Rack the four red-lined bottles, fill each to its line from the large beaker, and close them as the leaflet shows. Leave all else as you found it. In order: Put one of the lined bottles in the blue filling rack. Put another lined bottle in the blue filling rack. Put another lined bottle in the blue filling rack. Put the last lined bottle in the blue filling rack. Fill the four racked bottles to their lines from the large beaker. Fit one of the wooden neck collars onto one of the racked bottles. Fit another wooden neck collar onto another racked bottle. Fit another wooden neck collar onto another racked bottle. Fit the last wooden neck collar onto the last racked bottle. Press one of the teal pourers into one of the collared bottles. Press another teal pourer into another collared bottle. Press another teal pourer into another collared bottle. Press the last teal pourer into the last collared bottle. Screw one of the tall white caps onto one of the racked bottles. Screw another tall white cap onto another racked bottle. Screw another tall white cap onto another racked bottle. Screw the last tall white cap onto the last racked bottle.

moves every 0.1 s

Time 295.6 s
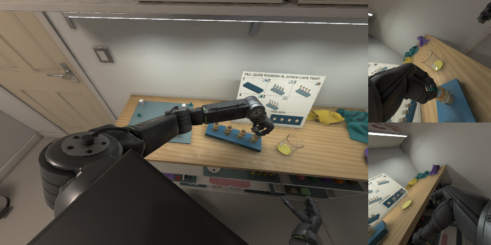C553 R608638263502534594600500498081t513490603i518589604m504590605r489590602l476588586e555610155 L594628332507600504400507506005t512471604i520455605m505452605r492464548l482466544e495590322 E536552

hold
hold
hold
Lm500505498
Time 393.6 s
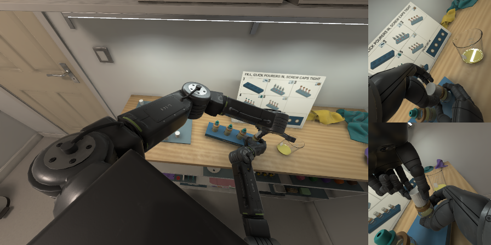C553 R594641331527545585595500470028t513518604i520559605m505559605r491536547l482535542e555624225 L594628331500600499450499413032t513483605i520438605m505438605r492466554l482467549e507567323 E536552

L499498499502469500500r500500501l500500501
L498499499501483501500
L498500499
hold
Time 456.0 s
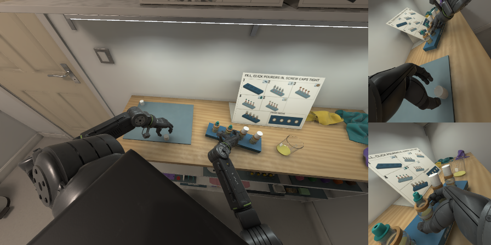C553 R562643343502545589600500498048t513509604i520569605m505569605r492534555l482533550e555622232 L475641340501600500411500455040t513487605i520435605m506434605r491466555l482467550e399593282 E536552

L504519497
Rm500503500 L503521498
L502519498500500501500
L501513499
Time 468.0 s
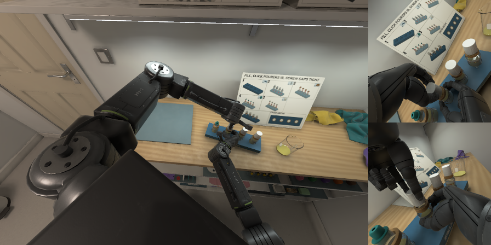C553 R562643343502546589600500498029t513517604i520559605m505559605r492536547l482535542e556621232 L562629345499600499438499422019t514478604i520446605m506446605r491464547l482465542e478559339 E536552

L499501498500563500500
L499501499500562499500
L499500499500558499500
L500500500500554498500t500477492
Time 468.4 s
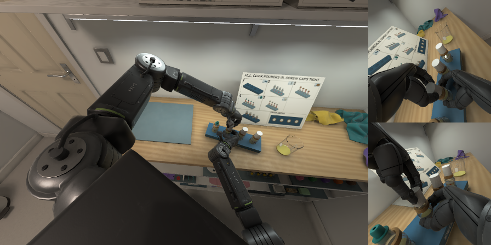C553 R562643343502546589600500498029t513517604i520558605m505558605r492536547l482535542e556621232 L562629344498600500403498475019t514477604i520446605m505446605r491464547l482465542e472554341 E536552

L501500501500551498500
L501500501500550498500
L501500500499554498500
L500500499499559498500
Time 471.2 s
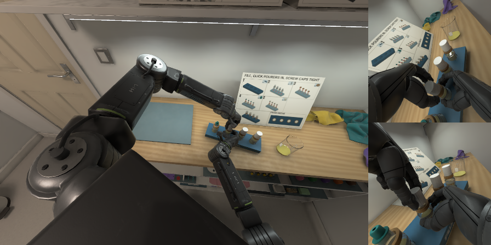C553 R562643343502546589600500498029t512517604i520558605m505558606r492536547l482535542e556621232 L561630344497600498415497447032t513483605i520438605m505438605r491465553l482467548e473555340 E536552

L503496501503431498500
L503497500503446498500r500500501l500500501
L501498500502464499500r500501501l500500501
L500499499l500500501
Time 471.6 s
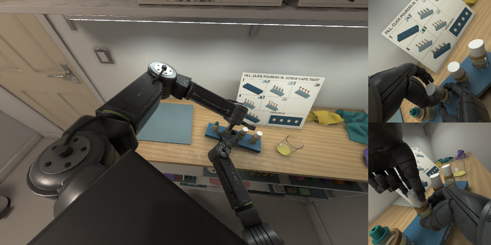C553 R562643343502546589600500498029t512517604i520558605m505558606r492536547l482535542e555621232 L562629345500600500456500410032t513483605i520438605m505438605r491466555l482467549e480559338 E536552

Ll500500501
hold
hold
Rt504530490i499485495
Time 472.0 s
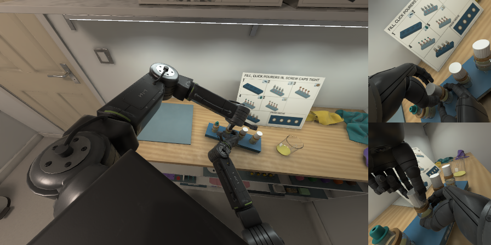C553 R562643343502546589600500498029t512517604i520558605m505558606r492536547l482535542e556621232 L562629345500600500460500408032t513483605i520438605m505438605r491466555l482467550e482560338 E536552

L500499499
Lt500495500i500505500m500505500
L500499499500501500500
L500499499500502500500t500495500i500505500m500505500
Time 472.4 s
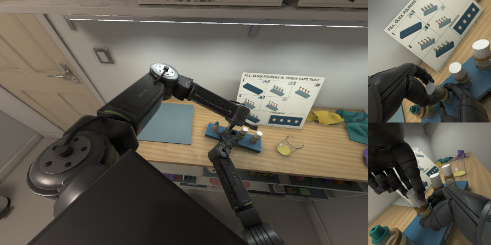C553 R562643343502546589600500498029t513517604i521558605m505558606r492536547l482535542e556621232 L562629345500600500460500408025t513480605i520443605m505443605r491466555l482467550e482560338 E536552

L500499499500503500500t500501500i500505500m500505500
L500499499500503500500t500501500i500505500m500505500
L500499499500503500500i500505500m500500499
L500500499500512500500t500495499i500502499m500502499e495495502
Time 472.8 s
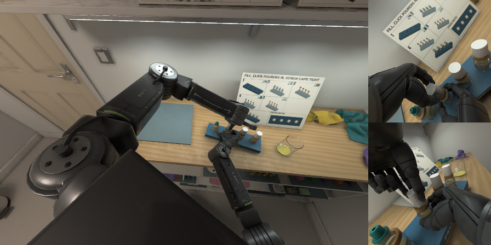C553 R562643343502546589600500498029t513517604i521558605m505558605r492536547l482535542e555621232 L562629345500600500457500410024t513482605i520447606m505445605r491466555l482467550e481560338 E536552

L500500499500529500500t501485497i499505498m500506498r500500499l501500499
L499500499500547500500t501480494i499508497m499509497r500500497l501500498
L499499498500559500500t501480494e473486507
L499499498500562499500t501479494i499510497m499509496l501500498
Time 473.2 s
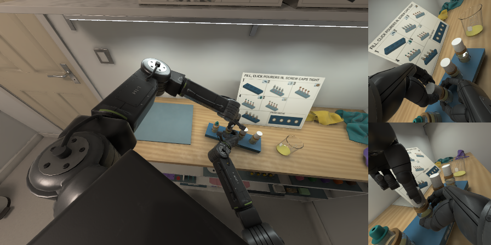C553 R562643343502546589600500498029t513517604i521558605m505558605r492536547l482535542e556621232 L562630345498600500421498439020t514479604i520446605m505447605r491466553l482467548e476557340 E536552

L499499499500559499500t501478493i498511496m500511495r500500498l501500498
L500499499499554498500t501477492i498512496r500500498
L500499501500550498500t500477492r500500498l500500498
L501499501500549498500r500500498l500500498
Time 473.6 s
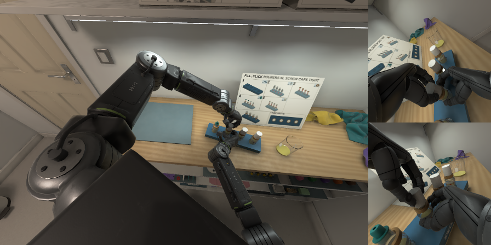C553 R562643343502546589600500498029t513516604i521558605m505558605r492536547l482535542e555621232 L562630345498600500400498492019t514478604i520447605m505447605r492466551l482467545e473552341 E536552

L501498501500549498500
L501499500499554498500r500499498l500499498
L500499499498560498500
L500499498498565498500
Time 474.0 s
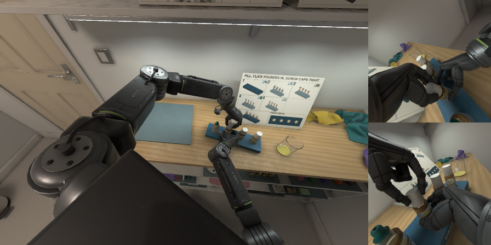C553 R562643343502546589600500497029t513517605i521558605m505558605r492536547l482535542e556621232 L562630345498600501411498546019t514478604i520447605m505447605r492465549l482466543e474562339 E536552

L500499497498565498500
L500499496498550498500t499477492r500499499l500499500
L500499496498531499500
hold
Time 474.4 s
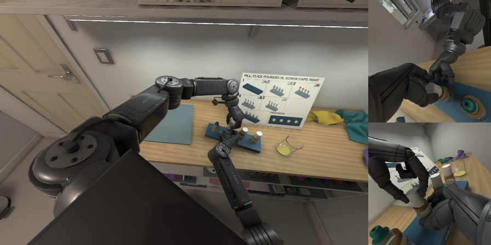C553 R562643343502546589600500497029t514516605i521558605m505558605r492536547l482535542e555621232 L562630345500600500445500583019t513478604i520447605m505447605r492465548l482465543e486568335 E536552

hold
hold
hold
L500499498501496500500t499482494i498510497m500509496r500499499
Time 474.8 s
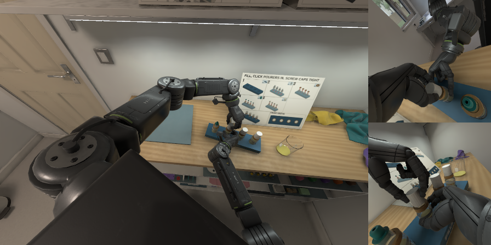C553 R562643343502546589600500497029t514517605i521558605m505558605r492536547l482535542e555621232 L562630345500600499447501585019t513478604i520447605m505447605r492464548l482465543e488569334 E536552

L500499498501488500500t500493498i499504499m500504499e488496506
L499499499501469501500t500501500i500499500m500499500r500501500
L499499499501451501500t500501500i500499500r500501501
L499499500500438500500t500501500i500498500m500498500e454479516
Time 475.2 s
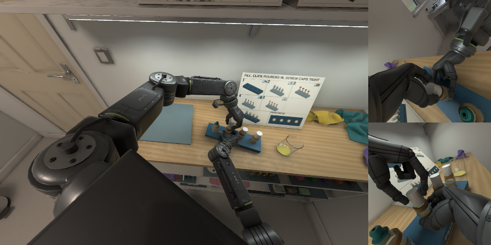C553 R562643343502546589600500498029t514517605i521558605m505558605r492536547l482535542e555621232 L562630345499600501428498570023t513481604i520445605m505445605r492465548l482465543e481566337 E536552

L499499499500434499500t500502500i500498500m500498500
L499498497500437498500t500504500i500495500m500495500l500500501
L499498496499443497500t500503500i499494500m500495500r500500503l500501503
L500498495499449497500t500501500r500501503e501468502
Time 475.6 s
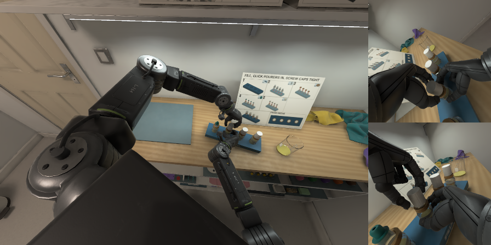C553 R562643343502546589600500498029t513517605i521558605m505558605r492536547l482535542e556621232 L562630346498600502400498503032t513484604i520438606m505440605r492465550l482465545e473555340 E536552

L500499495499447498500i500498500l501502504
L500499496499440499500i500501500r500502503l500500502
L501498498501431498500l500500501
L503496500502426498500r500501502l500500501e524519494
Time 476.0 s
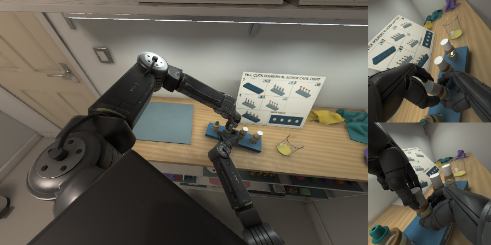C553 R562642343502546589600500498029t513517605i521558605m505558605r492536547l482535542e556621232 L561629344497600498417497444032t513483604i520438606m505439605r492467553l482466548e474553340 E536552

L503496500503434498500r500500502e530515492
L502496500503450498500l500500501
L501498499502468499500l500500501
Lr500499501l501501502
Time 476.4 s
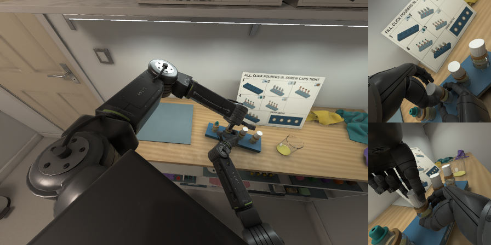C553 R562643343502546589600500498029t513517605i521558605m505558605r492536547l482535542e555621232 L562629345500600500456500410032t513483604i520439606m505439605r492467555l482467549e481558338 E536552

hold
hold
hold
hold
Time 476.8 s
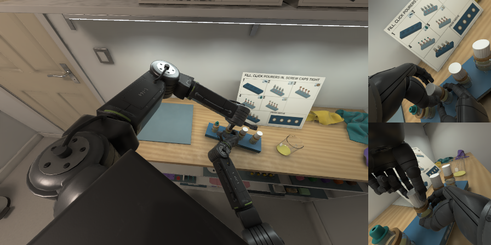C553 R562643343502546589600500498029t513517605i521558605m505558605r492536547l482535542e555621232 L562629345500600500460500408032t513483604i520439606m505439605r492466555l483467550e482558338 E536552

L500499499500501500500t500497500i500504500m500503500
L500499499500502500500t500495500i500506500m500505500
L499499499500503500500i500506500m500505500
L499499499500503500500t500496500i500506500m500505500
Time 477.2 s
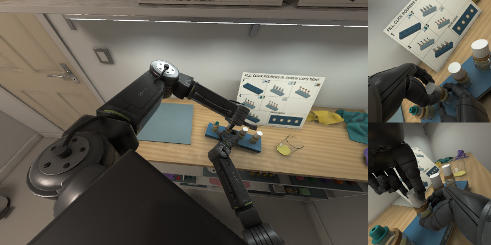C553 R562643343502546589600500498029t513517605i521558605m505558605r492536547l482535542e555621232 L562629345500600500458500409023t513480605i520444606m505443605r492466555l483467550e482558338 E536552

L499500499500503500500t500501500i500506500m500505500
L500500499500506500500t500499500i500502500m500501500
L500500499500522500500t500489497i499504498m500503498r500500499l500500499
L500500498500540500500t501479494i499508497m500506497r500500497l500500498e479490506
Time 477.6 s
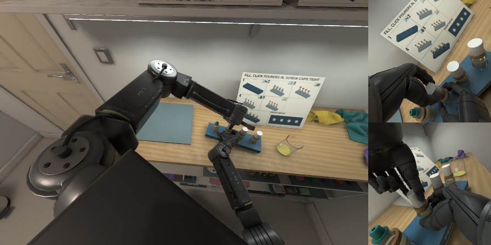C553 R562643343502546589600500498029t513517605i521558605m505558605r492536547l482535542e555621232 L562629345500600500448500415021t514480604i520446606m505445605r492466555l482467550e481558339 E536552

L499500499500555500500t502474491i498511496m499510496
L499499498500562500500t501476492i498512496l501500498
L499499499500560499500i498513496m500511496r500500498l501500498
L499499499500555499500r500500498
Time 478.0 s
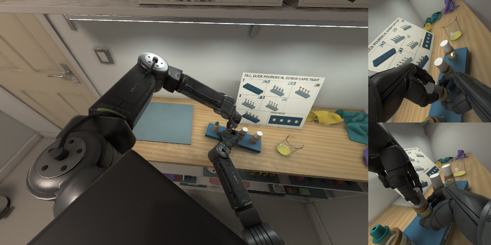C553 R562643343502546589600500498029t513516605i521558605m505558605r492536547l482535542e556621232 L562630344498600500408498461019t514478604i520447605m505445605r492466552l483467547e474554340 E536552

L500499501500550498500r500500498l500500498
L501498501500548498500
L502498501500548498500t500477492r500500498l500500498
L501499500499551498500
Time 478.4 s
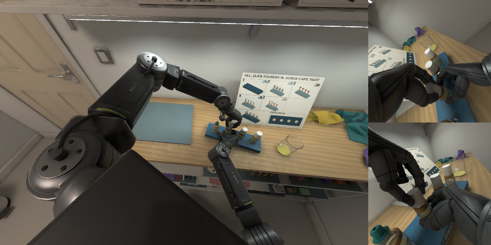C553 R562643343502546589600500498029t513516605i521558605m505558605r492536547l482535542e555621232 L562630345498600501401498511019t514478604i521447606m506445605r492467550l483467545e473553341 E536552

L500499499499557498500
L500499498498563498500r499499498l500499499
L500499498498566498500
L501499497498559498500e553517481
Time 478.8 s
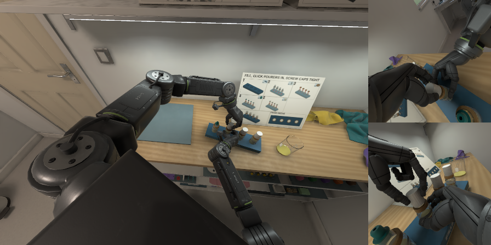C553 R562643343502546589600500497029t514516605i521558605m505558605r492536547l482535542e556621232 L562630345499600501427498568019t514478604i521447606m506445605r492466548l482466544e479565338 E536552

Ri497485495m500486494 L500499496498540499500
L500499497499522499500r500499499l500499499
hold
Lt499480493i497511496m499510496
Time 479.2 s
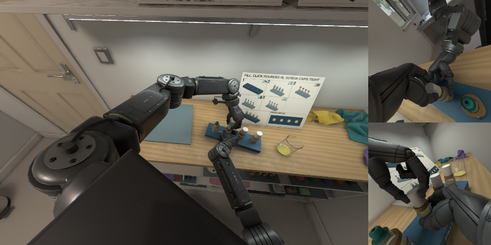C553 R562643343502546589600500497029t514516605i520558605m506558605r492536547l482535542e555621232 L562630345500600500447500585019t514478604i521447606m506445605r492465547l482465543e488567334 E536552

Lt499484495i498509497m499508497r500499500
hold
L500499498500498500500t499491498i499505499m500504499
L500499498500493500500t500499500i500501500m501501500r500501500
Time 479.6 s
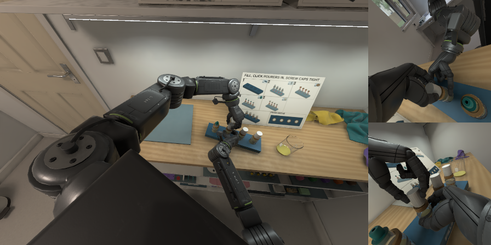C553 R562643343502546589600500497029t514517605i520558605m506558605r492536547l482535542e555621232 L562630345500600500447500585020t514478604i520446606m505445606r492464547l482465543e488567334 E536552

L500499499500481501500t500501500i500499500m501499500
L499500499501462501500t500501500i500499500m500498500
L499500499501444501500t500501500i500498500m500498500e456484516
L499499499501434500500t500502500i500498500m500498500
